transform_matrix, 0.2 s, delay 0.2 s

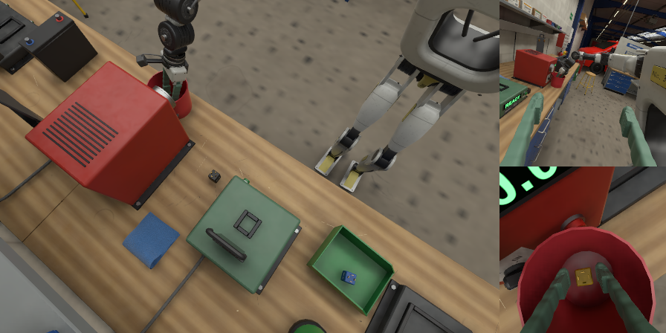R 589 -729 968, 36 -17 -92, -42 -91 0, 42. L 348 160 1297, 4 -99 -10, -98 -6 17, 124. Camera 845 -186 1726, -26 -20 -94, -58 81 -1
right matrix: 0.836 -0.417 0.357 0.589 -0.382 -0.909 -0.166 -0.729 0.394 0.002 -0.919 0.968; gripper: 0.042
left matrix: 0.172 -0.984 0.044 0.348 -0.089 -0.060 -0.994 0.160 0.981 0.167 -0.098 1.297; gripper: 0.124

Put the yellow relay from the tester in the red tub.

right matrix: 0.788 -0.419 0.451 0.578 -0.363 -0.908 -0.208 -0.723 0.497 0.001 -0.868 1.064
left matrix: 0.171 -0.984 0.044 0.348 -0.089 -0.060 -0.994 0.160 0.981 0.166 -0.098 1.297
